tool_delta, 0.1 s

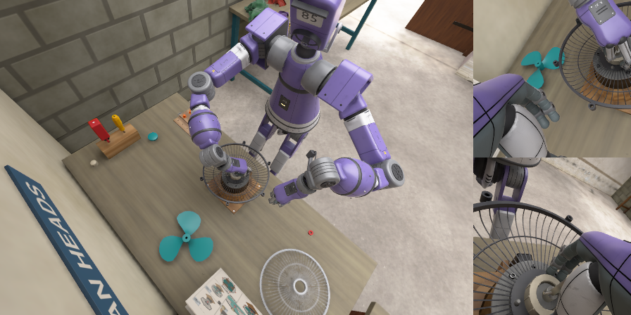R 67 885 439, 1 100 0, 99 -1 16, 56, tips 15 12 124, 24 82 126, 6 82 125, -10 40 66. L 233 755 283, 25 97 6, 95 -26 20, 46, tips 15 -16 124, 24 -77 126, 6 -77 126, -10 -40 66. Base. Camera 1040, 7 86 50, 100 -8 0

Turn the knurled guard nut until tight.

R500501500500500441499t500500500i500499500m500499500r500500500 L500500500500500500501t500500500i500500500m500500500r500500499 B500500500
